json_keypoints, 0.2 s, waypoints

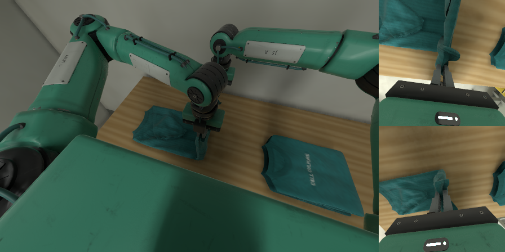R 555 48 240, -1 -3 -100, 0 -100 3, 8. L 341 51 245, 0 -3 -100, -1 -100 3, 7. Base. Head 18 57. Camera 122 22 631, 51 17 -84, 31 -95 0
{"right": {"points": [557.1, 51.6, 359.7, 555.3, 61.7, 239.4, 555.4, 33.9, 240.3]}, "left": {"points": [341.3, 54.5, 364.6, 341.1, 37.0, 245.1, 341.3, 64.1, 244.2]}, "base": [0.0, 0.0, 0.000], "head": [0.319, 0.996]}

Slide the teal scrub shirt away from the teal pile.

{"right": {"points": [557.2, 71.2, 375.7, 555.8, 78.5, 255.3, 555.8, 54.1, 256.3]}, "left": {"points": [341.4, 73.0, 380.0, 341.1, 55.1, 260.6, 341.4, 82.7, 259.6]}, "base": [0.1, 0.0, 0.000]}
